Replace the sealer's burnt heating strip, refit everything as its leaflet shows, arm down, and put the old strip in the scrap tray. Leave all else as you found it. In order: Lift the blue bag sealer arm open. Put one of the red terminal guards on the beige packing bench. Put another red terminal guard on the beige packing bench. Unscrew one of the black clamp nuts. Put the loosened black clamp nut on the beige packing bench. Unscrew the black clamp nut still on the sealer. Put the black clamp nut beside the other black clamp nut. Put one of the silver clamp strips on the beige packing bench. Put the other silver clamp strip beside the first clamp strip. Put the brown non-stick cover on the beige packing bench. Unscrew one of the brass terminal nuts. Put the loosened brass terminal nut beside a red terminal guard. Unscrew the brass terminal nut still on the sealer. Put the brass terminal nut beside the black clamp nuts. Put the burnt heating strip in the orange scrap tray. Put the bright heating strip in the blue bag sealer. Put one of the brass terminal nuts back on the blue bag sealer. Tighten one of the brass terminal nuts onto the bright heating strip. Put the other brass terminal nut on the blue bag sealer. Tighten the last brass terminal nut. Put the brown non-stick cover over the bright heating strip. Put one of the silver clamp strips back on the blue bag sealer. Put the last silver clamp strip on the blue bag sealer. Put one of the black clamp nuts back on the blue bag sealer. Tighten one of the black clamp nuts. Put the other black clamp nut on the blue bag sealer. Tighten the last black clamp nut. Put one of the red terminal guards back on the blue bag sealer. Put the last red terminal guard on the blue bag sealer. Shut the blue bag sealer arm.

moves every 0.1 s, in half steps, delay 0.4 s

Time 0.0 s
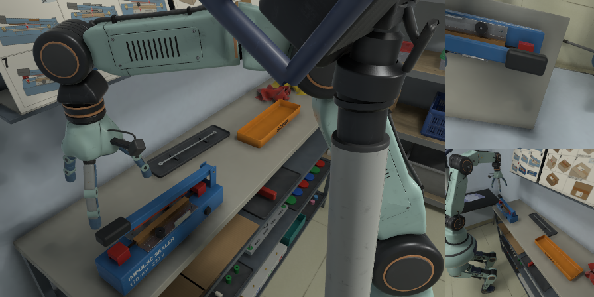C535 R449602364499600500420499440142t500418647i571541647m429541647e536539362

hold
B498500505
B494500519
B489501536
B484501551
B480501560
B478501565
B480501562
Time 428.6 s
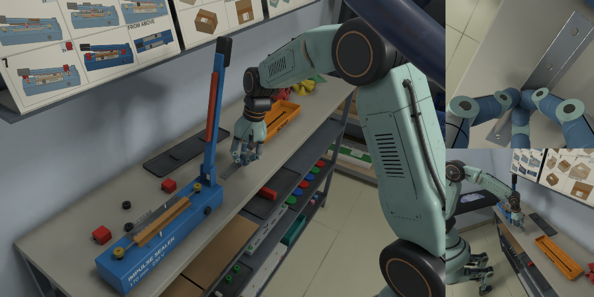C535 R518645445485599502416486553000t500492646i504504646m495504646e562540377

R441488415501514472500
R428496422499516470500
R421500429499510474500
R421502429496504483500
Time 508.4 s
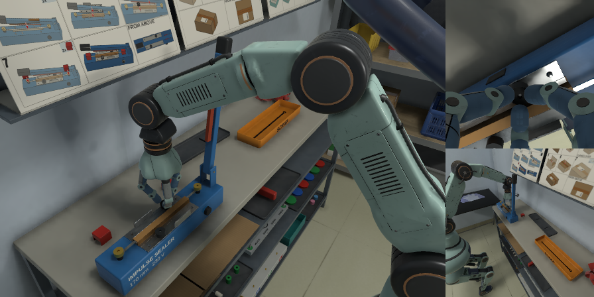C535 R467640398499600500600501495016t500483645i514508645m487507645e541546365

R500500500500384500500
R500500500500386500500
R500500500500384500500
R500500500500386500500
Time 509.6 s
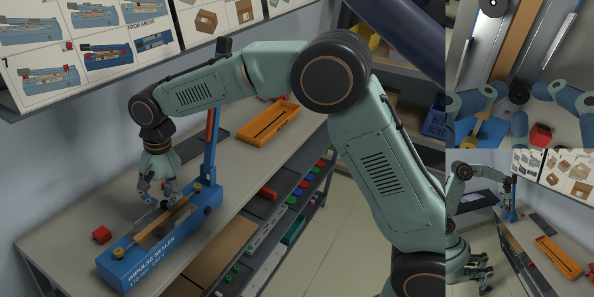C535 R467640398499600500418499557028t500478647i519511646m481511646e541546365

R500500500500384500500
R500500500500386500500
R500500500500384500500
R500500500500384500500
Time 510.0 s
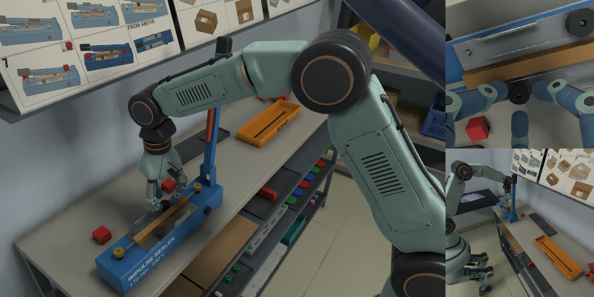C535 R467640398499600500404499473028t500478647i519511646m481511646e541546365

R500500500500384500500
R500500500500384500500
R500500500500384500500
R500500500500384500500
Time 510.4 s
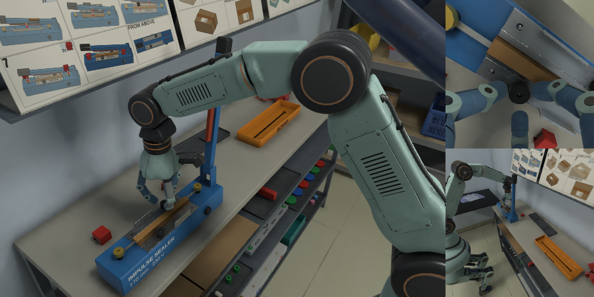C535 R467640398499600500459500409028t500478647i519511646m481511646e541546365

R500500500500392502500
R500502500500434502500
R500500500500476500500
R500500500
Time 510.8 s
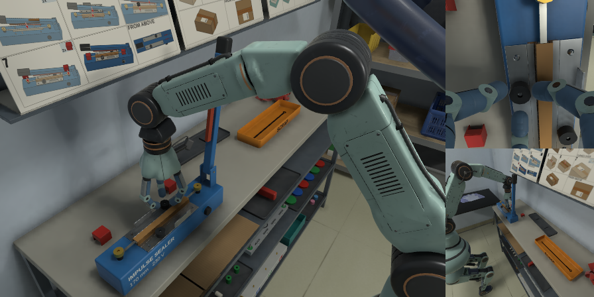C535 R467640398500600500544500410028t500478647i519511646m481511646e541546365

hold
Rt500505500i496497500m504498500
R500504500
R500510500t500505500m504498500
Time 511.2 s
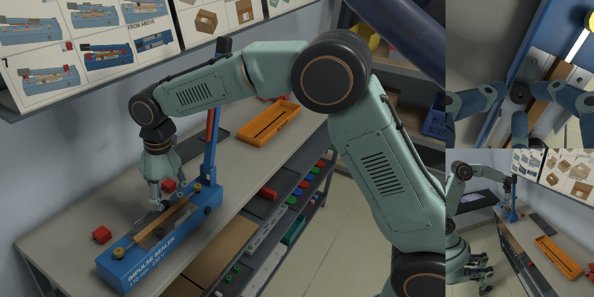C535 R467640398499600500576501435028t500478647i519511646m481511646e541546365

Rt500504500i496498500m504497500
Rt500506498i494496497m506496497
Ri493496497m506496497
R500502500500508500500t500507497i492495496m507496496
R500502500500548500500i493496497m506497498
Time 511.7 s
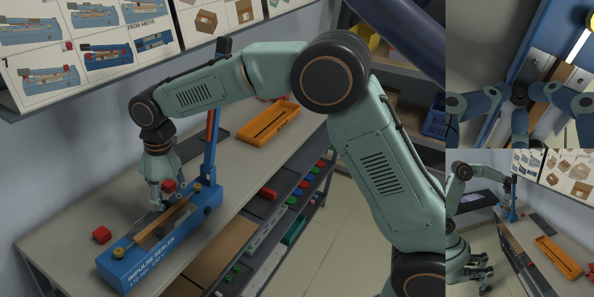C535 R467641398499600500576501435020t500482647i516509646m484509646e541546366

R500502500500590500500
R500502498500608500500
R500502498500612500500m504497498
R500502498498614500500
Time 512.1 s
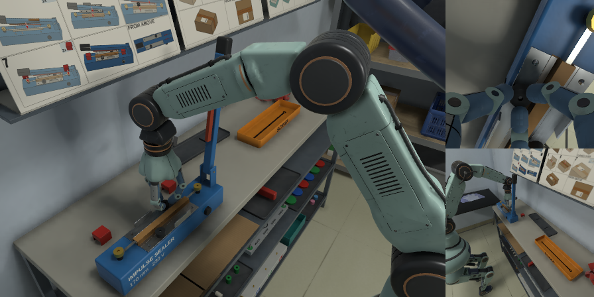C535 R467641398499600500575501433016t500484647i514508646m487508645e541547366

R500502498498614500500
R500502498500612498500m504498498
R500502498500612498500
R500504498498612500500
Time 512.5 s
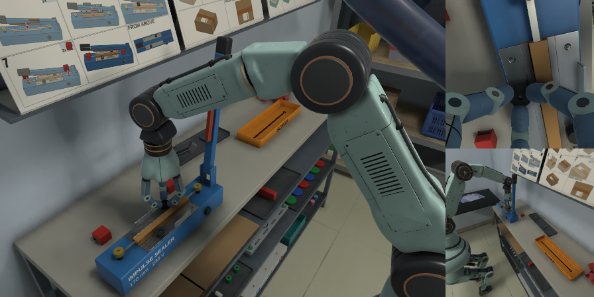C535 R467641398499600501510501401015t500484646i514507646m488507646e541546365

R498504500498614500500i495498498
R498506500500614500500i495498498m504497498
R498506500500614500500t500503499i494498497m505496497
R500506500500614500500t500504499i492497497m506496497
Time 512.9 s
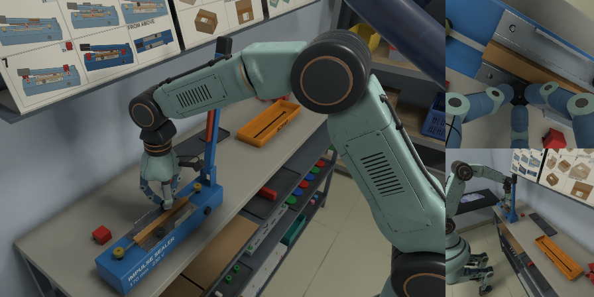C535 R467641398499600501432500426013t500485646i513507646m488507645e541546365

R500506500500614500500t500505498i491496496m508495496
R500506500500614500500i490496495m509494495
R500506500498614500500i491496495m508495495
R500506500498612500500t500503498i493497496m506496496
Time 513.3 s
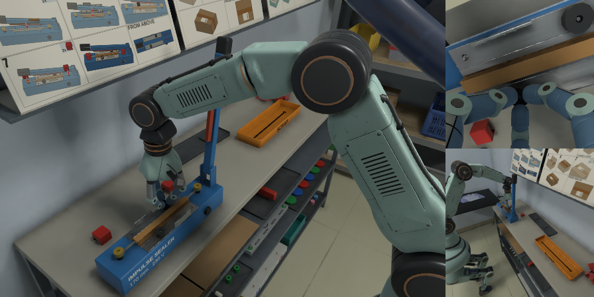C535 R467641398499600500400499502009t500489645i512505645m489507645e541546365

R500506500500614500500t500502499i494498497m505496497
R500506500500614498500t500501499i495499498m504497498
R500506498500614498500t500503499i492498497m506494497
R500506498500614500500t500505498i490497495m508492495
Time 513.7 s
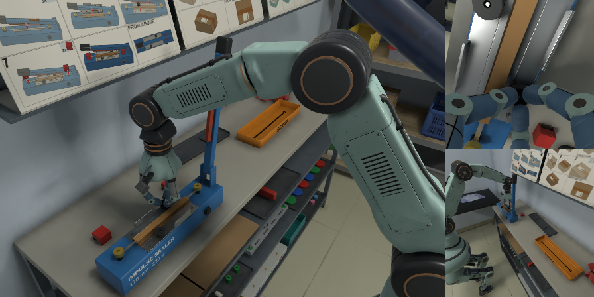C535 R467641398499600500435499576009t500489645i512506645m489507645e541546365

R500506498500614500500i489497495m509491495
R500506498500614500500i489498495m507491495
R500506498500604500500t500504498i490500496m506491496
R500506498500566500500t500502499i491502497m504491497
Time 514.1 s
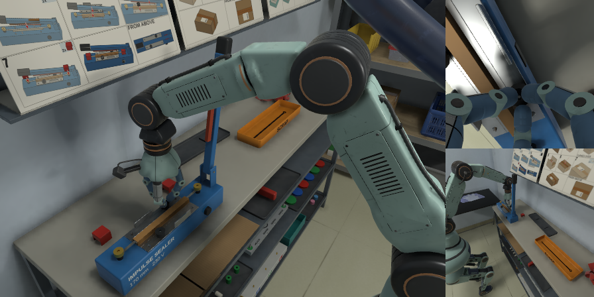C535 R467641398500600500514500599009t500489644i512504645m490510645e541547366

Rt500501500i492503498m502492498
Ri493504498m501492498
Rt500499500i493505499
R500506500498508498500i494505500m500493499
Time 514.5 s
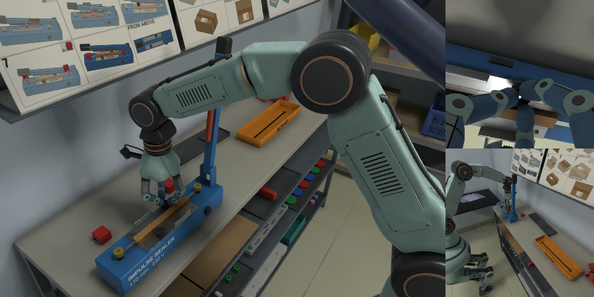C535 R467641398499600501582501557010t500490644i514500645m492512645e541546365

R500506500498540498500t500498501i495506500m499493499
R500506498500574500500t500500501i494503498m501493498
R500506498500590500500t500502500i493502498m503492497
R498506498500588500500t500502499
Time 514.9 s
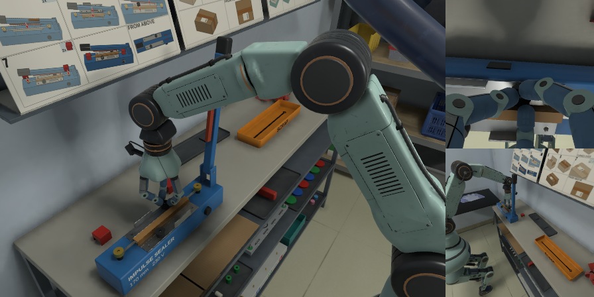C535 R467641398499600501588501548010t500490644i515500645m491512645e541546365

R498506500500556500500
R498506498500520500500t500500499i494501498m502495498
R498506498t500501500
Ri493501498m503494498
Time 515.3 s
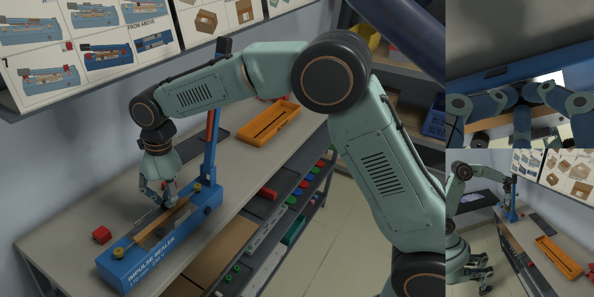C535 R467641398499600500600501505009t500490645i514503645m490509645e541546366

Rt500503499i492499497m505493497
Rt500499500i496501498m502495498
Rt500492501i502505500m495499500
Rt500488502i507508501m491502501
Rt500487503i507508502m490502502
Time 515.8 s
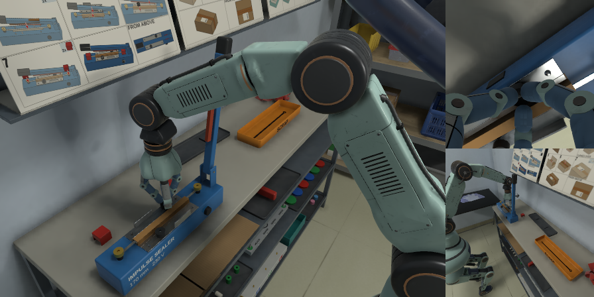C535 R467641398499600501598501480010t500489645i514502645m490510645e541546365

R500504500i507509503m491502502
Rt500498500m496501501
Ri501502501m496501501
hold
Rm496502501
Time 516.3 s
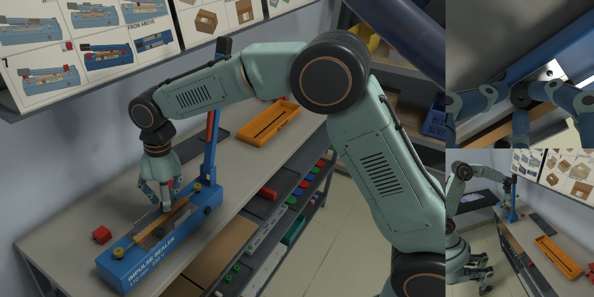C535 R467642398499600500598501480026t500478647i519509646m483511646e541546365

Ri499499500m496503502
R500498500t500493501i505502500m490506502
R500480500t500489500i509505499m484510501
R500464502500494500500t500490500m483511500
R499462512500464498500m492505500
R497472526500430498500m501500500
R494490534500408498500
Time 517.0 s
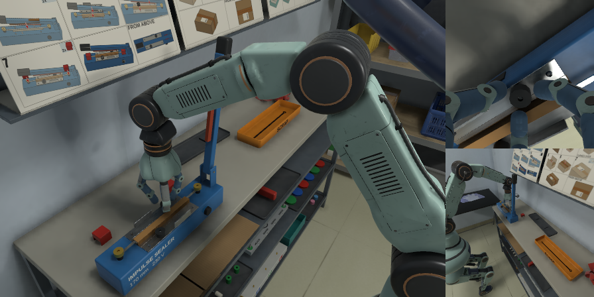C535 R467641398499600500598501480031t500476646i521512647m480511646e541546366

R496502538500400498500
R496510538500398498500m502499499
R496514538500396498500
R496514538500396498500m501499500
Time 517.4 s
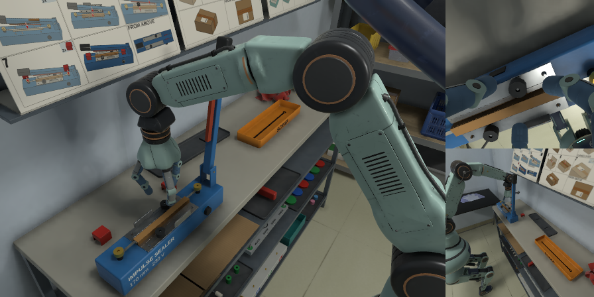C535 R467634401500600500600500507055t500466646i529517646m466519647e542546366

R496514538500398498500
R496514538498396498500
R496514536498396498500
R494514536500396496500
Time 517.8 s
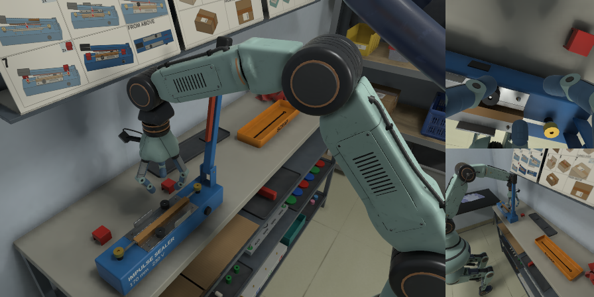C535 R466636409501600501566498575052t500466646i530517646m470517646e539550370

R496514538500398496500
R496516538498398496500
R496516538498396496500
R496520538498396496500
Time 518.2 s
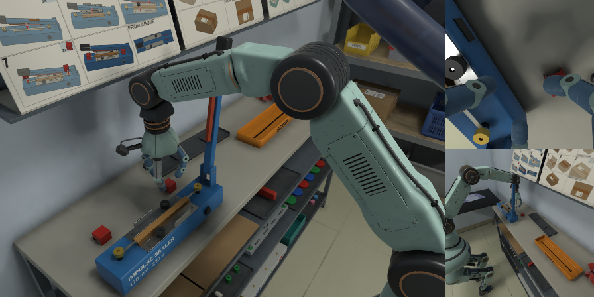C535 R465639417502600502494498600052t500466646i530517646m470517647e536554374

R494524534498402496500
R495532528498420496500
R498534520498444498500
R501522510500470500500
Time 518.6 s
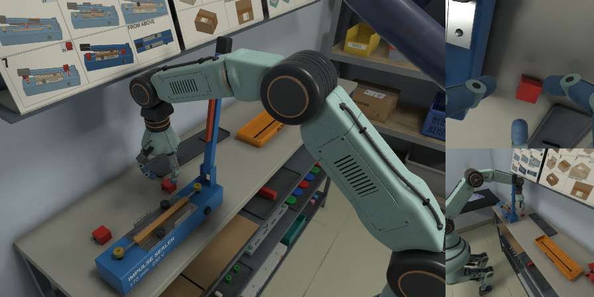C535 R464642426503600504425500567052t500466646i530517646m470517647e533559378

R500508502500490500500
hold
R500500500
R500502500
